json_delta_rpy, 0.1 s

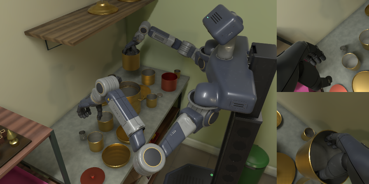R 596 -415 234, -11 0 -99, 98 -14 -11, 88, tips 13 10 127, 22 113 120, 4 112 127, -14 109 121, -28 76 109. L 539 267 289, 0 0 -100, -97 24 0, 43, tips 15 -18 124, 21 -75 125, 4 -76 125, -12 -76 122, -28 -78 110. Base. Camera 101 940 970, 26 -77 -58, -95 -31 -1

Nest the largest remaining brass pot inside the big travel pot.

{"right": {"position": {"x": -6.2, "y": 22.7, "z": 7.1}, "rotation": {"roll": -0.1, "pitch": 0.0, "yaw": 1.4}, "grip": 1.00}}
